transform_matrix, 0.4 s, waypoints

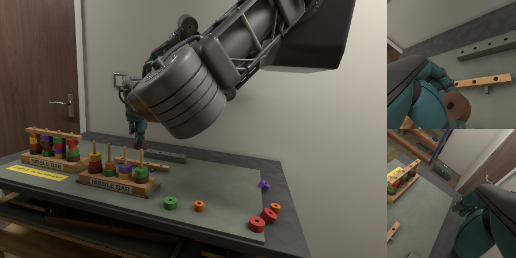R 483 -147 403, 0 0 -100, 100 0 0, 96, tips 15 -12 123, 21 106 124, 4 106 125, -13 107 122. L 455 67 160, 0 0 -100, -49 87 0, 40, tips 15 -19 124, 24 -74 125, 7 -75 125, -10 -42 56. Base. Camera 94 735 400, 24 -94 -23, -96 -26 7
right matrix: 0.000 1.000 0.000 0.483 1.000 0.000 0.001 -0.147 0.001 0.000 -1.000 0.403; gripper: 0.096; thumb: 0.015 -0.012 0.123; index: 0.021 0.106 0.124; middle: 0.004 0.106 0.125; ring: -0.013 0.107 0.122
left matrix: -0.869 -0.494 0.004 0.455 -0.494 0.869 0.000 0.067 -0.004 -0.003 -1.000 0.160; gripper: 0.040; thumb: 0.015 -0.019 0.124; index: 0.024 -0.074 0.125; middle: 0.007 -0.075 0.125; ring: -0.010 -0.042 0.056
base: 0.000 0.000 0.000

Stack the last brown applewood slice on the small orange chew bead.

right matrix: 0.000 1.000 0.000 0.483 1.000 0.000 0.000 -0.147 0.000 0.000 -1.000 0.403
left matrix: -0.865 -0.501 0.003 0.550 -0.501 0.865 -0.001 0.121 -0.002 -0.003 -1.000 0.213; gripper: 0.026; thumb: 0.017 -0.040 0.119; index: 0.023 -0.063 0.123; middle: 0.006 -0.064 0.122
